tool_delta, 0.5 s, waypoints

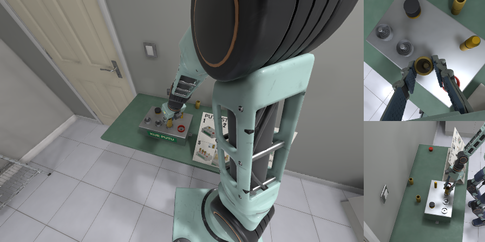R -74 532 462, -23 91 33, 82 0 57, 35. Camera 704, 0 76 65, 100 0 0

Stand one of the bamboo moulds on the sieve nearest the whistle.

R496500511500500500492
